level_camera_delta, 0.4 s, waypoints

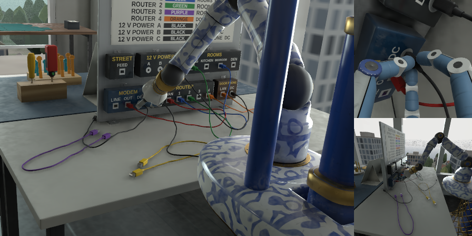R -91 430 1430, -39 60 70, 30 80 -52, 9, tips 0 -6 143, 13 6 145, -16 7 147. Base. Camera 1315, 2 32 95, 100 -7 0

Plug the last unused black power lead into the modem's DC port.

R552453407498504499521t500483503i508504500m495505501 B500500500
